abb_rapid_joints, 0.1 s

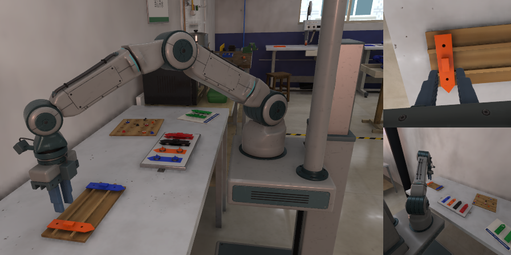R joints -38 52 6 63 -6 66 -135, 556 426 84, 0 -1 -100, -3 -100 1, 26. Torso joints 486. Base. Camera 127 945 499, 18 -92 -36, -98 -18 -3
MoveAbsJ [-37.5,52.0,6.4,63.1,-5.8,65.6,-134.6], vmax, fine, tool0;
g_MoveTo 25.6;
Set_torso [486.3];
Set_base [0.0,0.0,0.0];

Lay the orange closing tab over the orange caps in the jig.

MoveAbsJ [-37.6,51.8,6.4,63.4,-5.8,65.0,-134.5], vmax, fine, tool0;
